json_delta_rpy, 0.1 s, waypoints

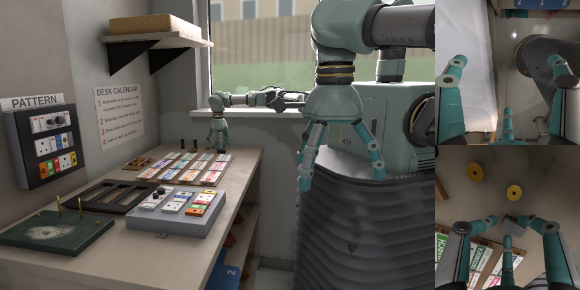R 308 -731 35, 0 -1 -100, -82 57 0, 40, tips 0 -28 147, 24 14 146, -24 14 146. L 360 220 228, 0 0 -100, 0 -100 0, 142, tips 0 82 147, 71 -41 147, -71 -41 147. Base. Camera 666 627 398, -24 -94 -24, -97 26 -3

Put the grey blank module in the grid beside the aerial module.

{"right": {"position": {"x": -0.2, "y": -0.5, "z": -1.6}, "rotation": {"roll": 0.6, "pitch": 0.1, "yaw": 0.0}, "thumb": {"thumb_x": 0.0, "thumb_y": -0.1, "thumb_z": 0.0}, "index": {"index_x": 0.0, "index_y": 0.2, "index_z": 0.8}, "middle": {"middle_x": -0.7, "middle_y": 0.3, "middle_z": 0.7}}, "left": {"position": {"x": -0.1, "y": 0.0, "z": 0.0}, "rotation": {"roll": -0.1, "pitch": -0.1, "yaw": 0.0}}, "base": {"forward": 0.0, "left": 0.2, "turn_left": 0.0}}
